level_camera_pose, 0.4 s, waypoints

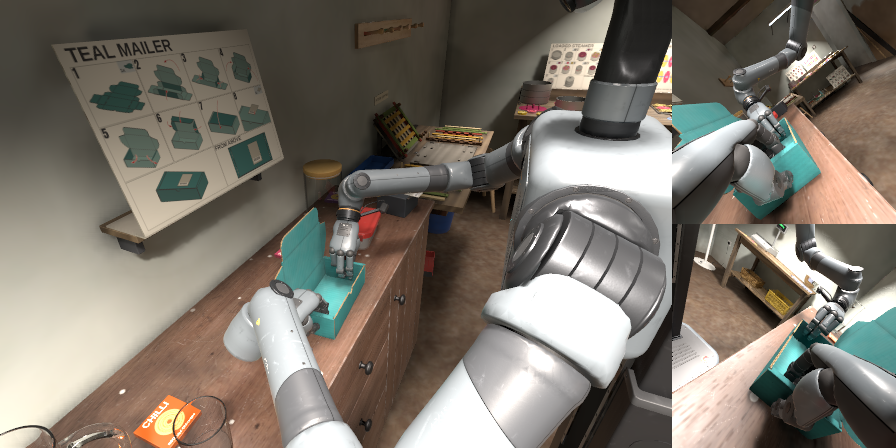R 12 598 790, -2 100 -7, -30 -7 -95, 3, tips 17 33 124, 24 53 123, 6 52 122, -14 43 56. L -63 582 590, 19 91 37, -38 41 -83, 6, tips 17 -42 121, 25 -65 125, 6 -64 124, -14 -42 57. Base. Camera 626, -2 49 87, 100 4 0
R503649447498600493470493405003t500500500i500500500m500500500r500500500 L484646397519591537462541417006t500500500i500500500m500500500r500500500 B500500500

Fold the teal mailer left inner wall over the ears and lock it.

R503650448498600493470493405000t504528489i499482491m500486491r500499501 L484645396521588542463547420000t504481491i499514495m500512494r500501501
